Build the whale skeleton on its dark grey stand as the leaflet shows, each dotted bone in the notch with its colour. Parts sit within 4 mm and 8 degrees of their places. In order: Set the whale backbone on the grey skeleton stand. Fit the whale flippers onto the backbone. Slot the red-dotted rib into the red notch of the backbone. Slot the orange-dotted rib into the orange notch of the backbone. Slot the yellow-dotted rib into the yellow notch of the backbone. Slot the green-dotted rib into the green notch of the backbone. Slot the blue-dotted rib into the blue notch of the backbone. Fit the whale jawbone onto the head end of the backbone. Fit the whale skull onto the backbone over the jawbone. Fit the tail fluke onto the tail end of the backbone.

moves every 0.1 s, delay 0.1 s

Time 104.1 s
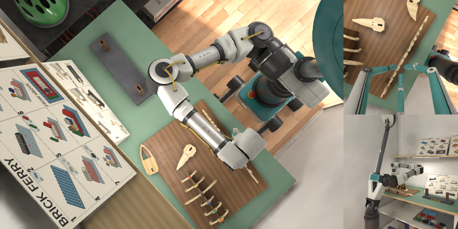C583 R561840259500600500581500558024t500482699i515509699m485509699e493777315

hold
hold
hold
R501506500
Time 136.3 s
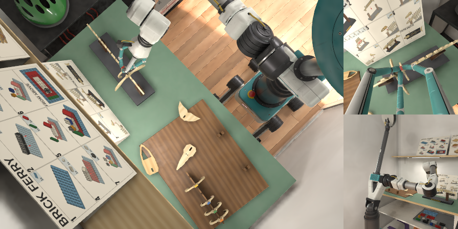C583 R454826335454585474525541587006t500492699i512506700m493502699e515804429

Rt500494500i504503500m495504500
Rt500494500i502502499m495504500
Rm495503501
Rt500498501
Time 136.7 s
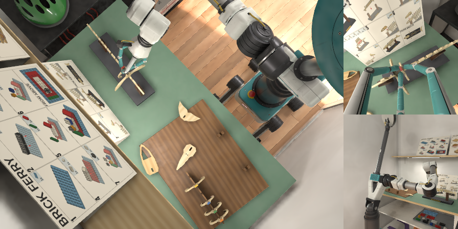C583 R454826335454585474525541587017t500486699i515508700m489506699e515804429

R502497500
R502490500
R502481499
R502473497
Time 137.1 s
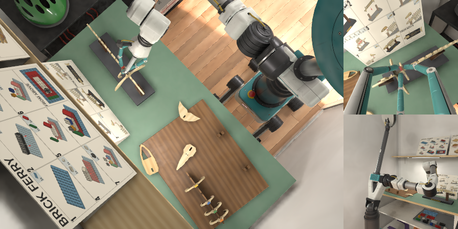C583 R454825335454585474525541587020t500484700i515508700m486508699e515804429

R505470494t500499500m499501500
R513471483
R522475471
R532481455
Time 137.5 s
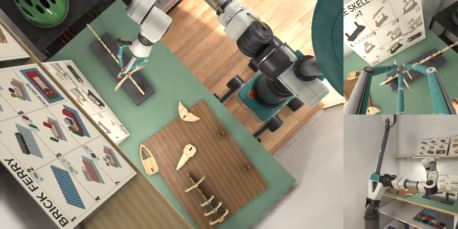C583 R456815332454584473525542587021t500483700i515508700m485508699e511800425

R539486444499500500500e474471466
R544490438e474466460
R546492436e475462456
R546494436499501499500
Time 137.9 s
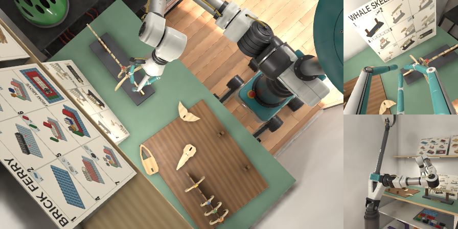C583 R468811313453584473525542587021t500483700i515508700m485508699e502790413

R545496435
R546497436498500499500
R546498436e486465437
R546499436498500499500
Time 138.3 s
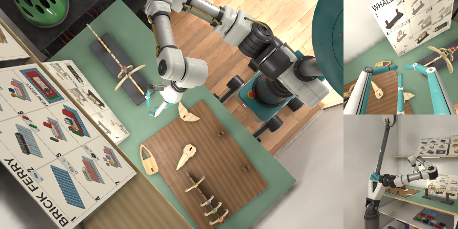C583 R484810290454584473527543586021t500483700i515508700m485508699e493776393

R545499435
R546500435498500499500
R546500436e503475428
R546500436498500499500e509476429
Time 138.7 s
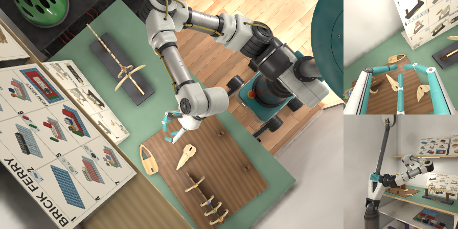C583 R499810267454584472527543586021t500483700i515508700m485508699e490763367

R546500436
R546502435498500499500
R545503435
R545503436497500500500
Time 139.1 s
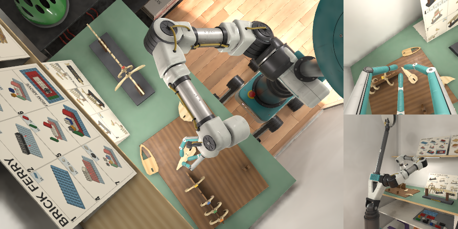C583 R514811244455585471528544585021t500483700i515508700m485508699e495755341

R545503436e530494433
R545505436e533496437
R545506436498500500500
R545509437498500499500
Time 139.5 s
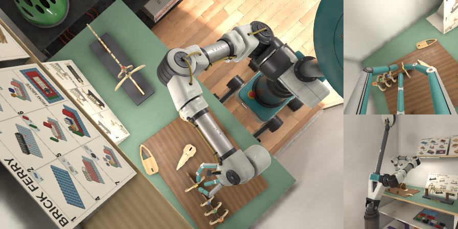C583 R529812222455584470529546584021t500483700i515508700m485508699e505752316

R544511439
R540513445
R535516451498499500500
R528520461
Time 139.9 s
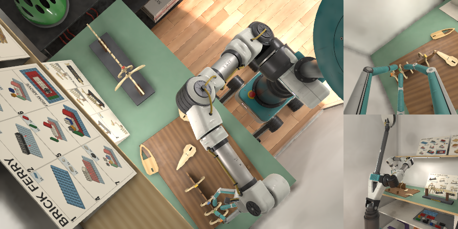C583 R543817201456584470530546584021t500483700i515508700m485508699e519754295

R521523471
R514523483
R508521491
R504513496
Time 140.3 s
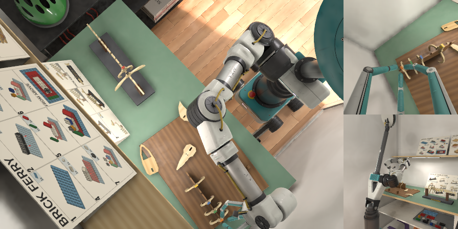C583 R550825191456584468529547584021t500483700i515508700m485508699e527759285

R502506499
hold
hold
hold
hold
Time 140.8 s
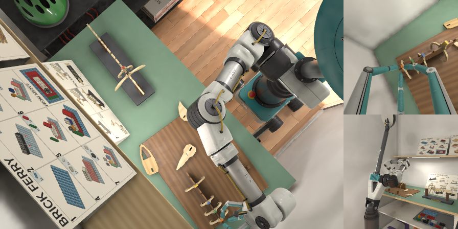C583 R550827190456584468529547583021t500483700i515508700m485508699e528761284

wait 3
R496505497
R492512495
R493516495
R497516497
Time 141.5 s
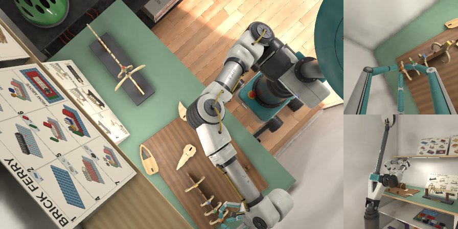C583 R548830189456584468529547583021t500483700i515508700m485508699e527762284

R501512499
R502510500t500503500i498499500m502499500
R501506500t500506500i496497500m504498500
R501504500i496497500m504498500
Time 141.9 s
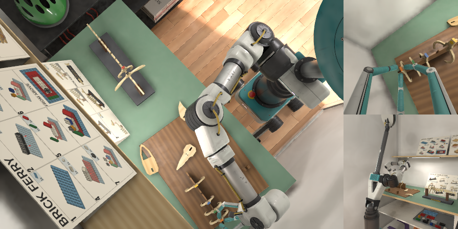C583 R548834189456584468529547583018t500485700i514508699m486508699e526764283

Rt500506500i496498500m504498500
Rt500506500i495498500m504497500
Rt500506500i499500500m504497500
Rt500502499i496498498m503499499
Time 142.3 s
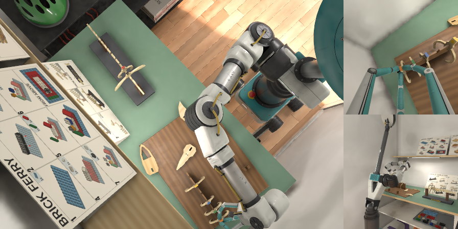C583 R548835189456584468529547583007t500492700i510506700m491505700e526765283

Rt500505497i490494495m507498497
Ri489493495
Rt500506498i490493496m506499498
Ri491494497
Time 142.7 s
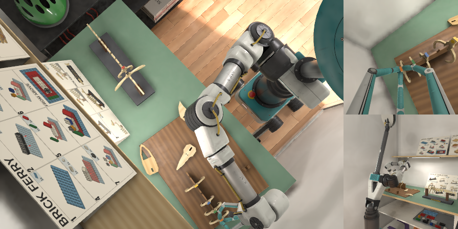C583 R548835189456584468529547583004t500494699i510506699m493503698e526765283

Ri491493497m506500499
R501497500
R501490501
R501480501
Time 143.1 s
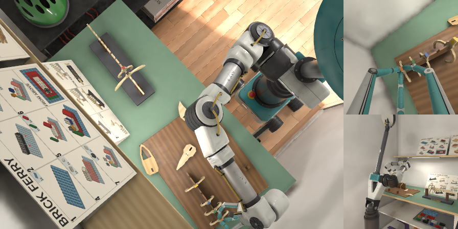C583 R548835189456584468529547583003t500495699i510506700m494504699e526765283

R501467501
R500458502
R496451509t500504499m506501498
R490448518
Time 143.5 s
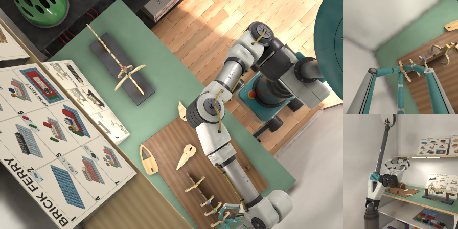C583 R547824189456584468529547583003t500495699i510506700m494504699e527761284

R480450532
R472456544t500505498i490494496m505496498e471477543
R465464555
R462472561
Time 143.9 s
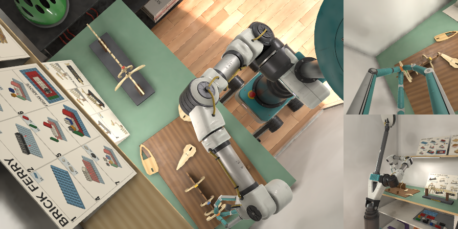C583 R540808200456584467529547583003t500495699i510506700m494503699e522752294

R460478564
R458483565
R458486566501500500500
R458488566
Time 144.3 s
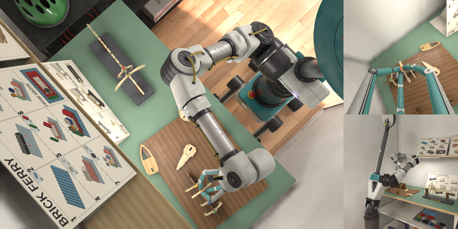C583 R526800223456584467528548583003t500495699i510506700m494503699e508749316

R459490566501499500500e469511571
R459491566e474514572
R459492566e478517575
R458493566
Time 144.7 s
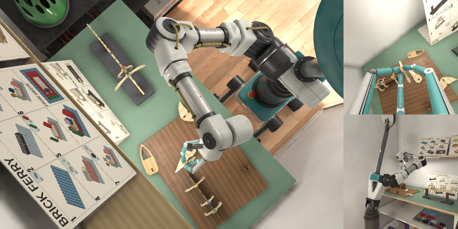C583 R511797246457583466527548583003t500495699i510506700m494503699e497752341

R458494566501500500500
R458495566
R458495566
R458496566501500500500e502534574
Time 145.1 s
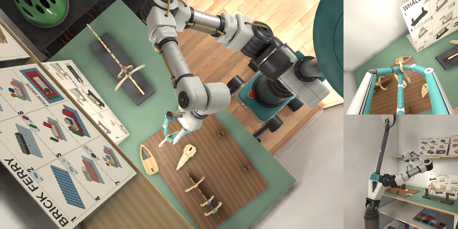C583 R496795269457584466527548583003t500495699i510506700m494503699e492760367

R458496567
R459496567
R459497566
R458499566500499500500
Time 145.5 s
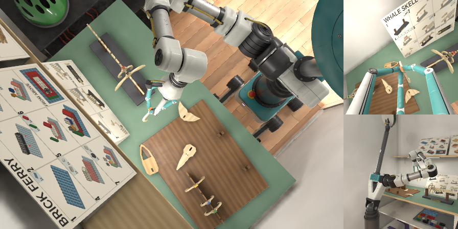C583 R481794293457584466527548584003t500495699i510506700m494503699e493772391

R458500566
R458500567i491493497
R458501566501500501500
R459504565
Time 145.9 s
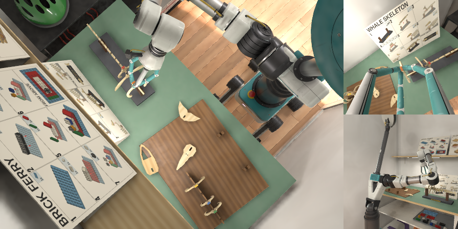C583 R466795316458584465526548584003t500495699i510506700m494503699e500786410

R461508561
R466513554
R476518540
R486524525
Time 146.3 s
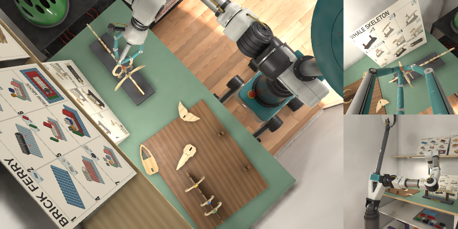C583 R452798337458584465526548584003t500495699i510506700m494503699e508796421

R494531511
R499536503
R501535500
R502529500
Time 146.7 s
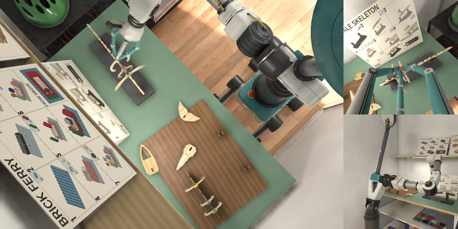C583 R449810341457584466526547584003t500495699i510506700m494503699e514801427

R502517500
Ri491492496
Re500508500
hold
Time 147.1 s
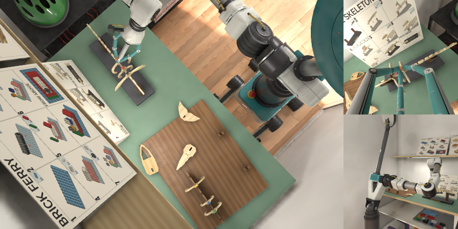C583 R450816341457584466526547584003t500495699i510506700m494503699e517804430

hold
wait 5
R502498499
hold
hold
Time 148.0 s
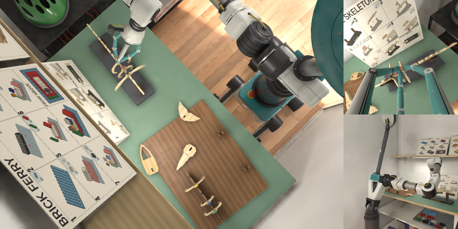C583 R450816341457584466526547584003t500495699i510505700m494503699e517805430

hold
R501500499502500501500
R501501498505500502500
R501503497507501503500
R502503496507501504500
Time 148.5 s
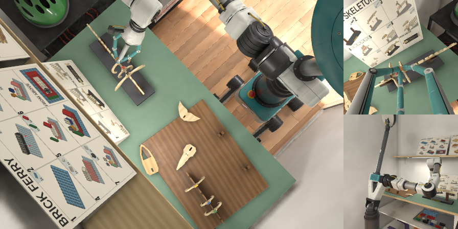C583 R449817341457584468525546585003t500495699i510505700m494503699e516804429

R502506497505501503500
R502508499
R501509500
R502510500
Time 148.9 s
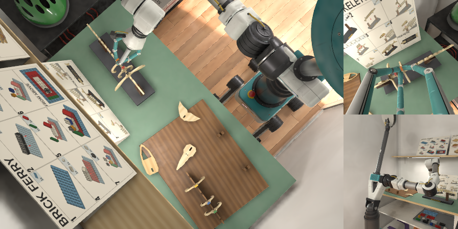C583 R449819340453585474525541588003t500495699i510505700m494503699e515803428

R502509499
R502509499e503507503
R501508500
R501508500
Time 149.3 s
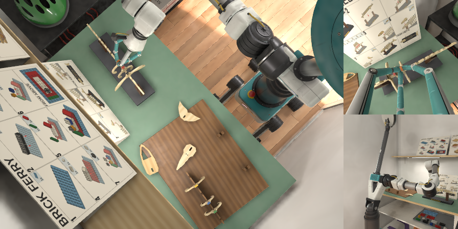C583 R449823340453585474525541588003t500495699i510505700m494503699e516804429

R501506500
R502505500
hold
hold
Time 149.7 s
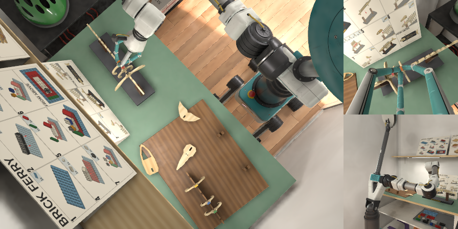C583 R449826340453585474525541588003t500494699i510505700m494503699e517806430

hold
Rt500504498i493495497m504498498
Rt500501499i498498499m501499499
Rt500499500i501500500m499500500
Rt500499500i501501500m499501500
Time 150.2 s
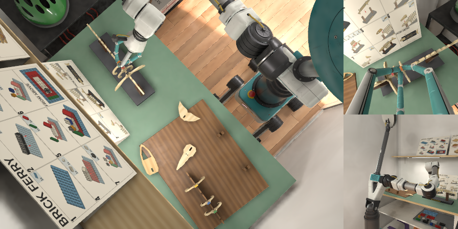C583 R449826340453585474525541588004t500494699i511505700m494502698e517806430

Rt500498500i501501500m498502500
Rt500498500i502501500m498502500
Rt500493500i504502499m495503500
Rt500493501m495503501
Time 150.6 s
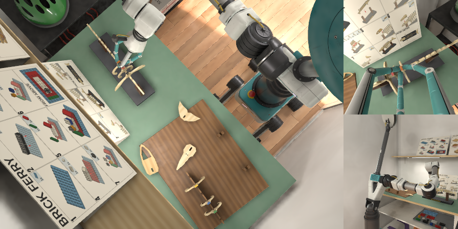C583 R449826340453585474525541588009t500491699i513506700m492504698e517806430

Ri500501500m496503501
Rt500498500
R502497500m499501500
R502489500m499501500
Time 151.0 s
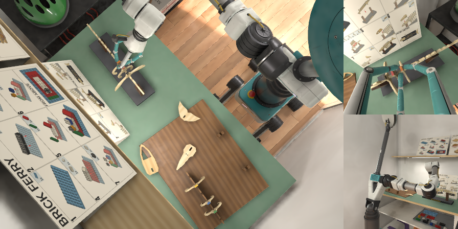C583 R449826340453585474525541588019t500484699i515508700m487507699e517806430

R502480500
R503471497
R506469493t500499500
R514470480m499500500
